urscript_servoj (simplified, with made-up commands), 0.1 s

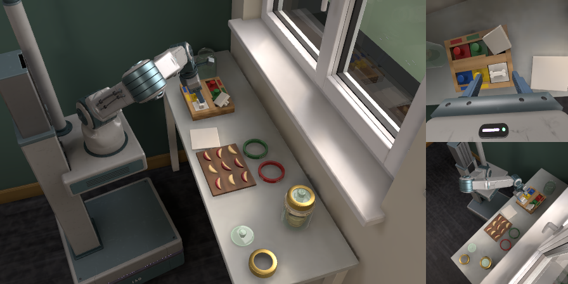R joints 74 49 97 135 108 -54 80, 458 2 107, 33 5 -94, -25 -96 -14, 67. Torso joints 394. Base. Camera -58 -1118 1079, 32 63 -71, 89 -46 -1
servoj([1.2960, 0.8537, 1.6876, 2.3508, 1.8863, -0.9445, 1.3929])
rq_move(99)
set_torso([0.394])
set_base([0.000, 0.000, 0.0000])

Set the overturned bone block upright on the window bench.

servoj([1.3600, 0.9477, 1.7070, 2.2810, 2.0143, -0.9722, 1.2929])
set_base([0.000, 0.000, -0.0001])
